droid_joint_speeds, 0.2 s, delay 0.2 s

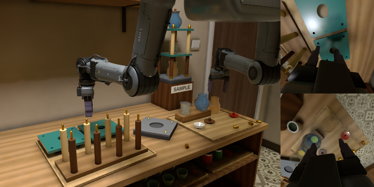R joints -8 -2 25 108 9 -91 1, 374 -429 965, 14 -9 -99, -56 -83 0, 76. L joints 9 2 3 86 18 -95 46, 479 300 938, 0 0 -100, 92 -39 0, 50. Torso joints 635. Base. Camera -447 624 1292, 81 -52 -27, -54 -84 1

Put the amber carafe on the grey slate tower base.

[0.10, 0.07, -0.08, -0.38, 0.15, 0.35, 0.21, 0.19, 0.00, 0.00, 0.00, 0.00, 0.00, 0.00, 0.00, 0.47, 0.000, 0.000, 0.000, 0.00]
